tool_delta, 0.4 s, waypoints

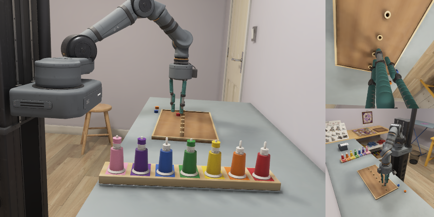R 84 296 1319, 0 100 1, -55 1 -84, 33. Base. Camera 335, 1 22 98, 100 -5 0

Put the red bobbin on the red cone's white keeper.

R500500514500500500500 B500500500
